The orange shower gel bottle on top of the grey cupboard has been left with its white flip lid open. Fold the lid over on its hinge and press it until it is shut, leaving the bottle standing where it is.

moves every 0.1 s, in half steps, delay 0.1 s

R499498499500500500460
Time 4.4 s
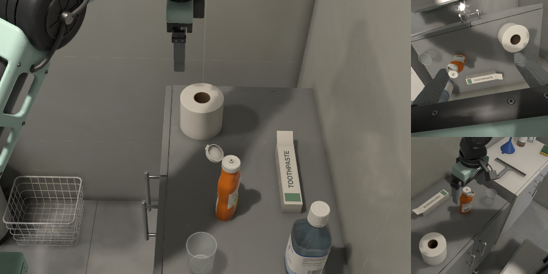C547 R488673465500600500500500600110e444599394

R501504490499490499460
R504512476496476496460
R507524459491460494500
R511536446489446492500
R515546439489436492460
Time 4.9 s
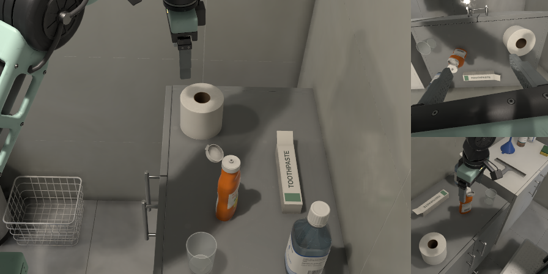C547 R490677459503600496479505598080e444597392

R513550440487432490460
R515554445486432492460
R511558452486432492471
R511558457487436490500
R509554465489442492500
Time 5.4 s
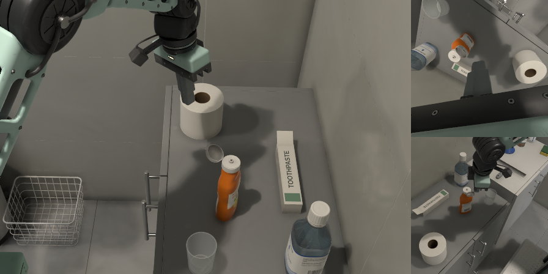C547 R493692445515598490428518567000e445594386

R507546473490452493500
R505538480493464493500
R501522490496478496500
hold
R499500499500498500500
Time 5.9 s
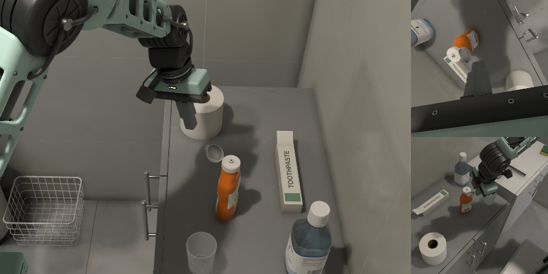C547 R495702439524597490411526537000e446594386

hold
hold
R501520499
R507554496
R510578496
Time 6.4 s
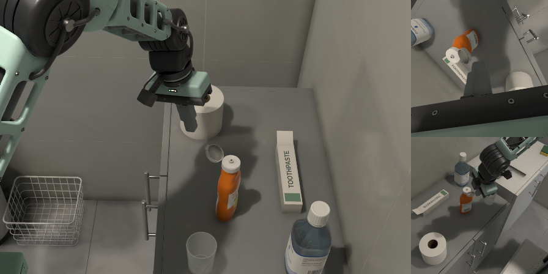C547 R495705439524597490411526537000e447595386

R511584497500498500500
R514570494
R518550490
R520520491
R517496494501500501500
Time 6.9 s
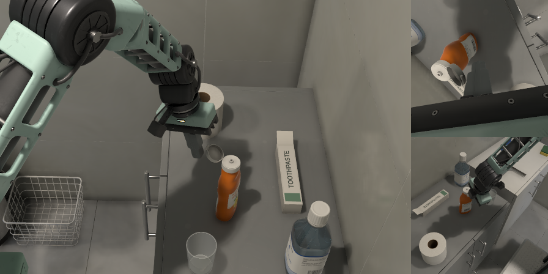C547 R500722437524597490410526536000e453604393

R510478496503500508500
R507468496507500515500
R508466494509500523500
R510466496510500527500
R514470494512500531500
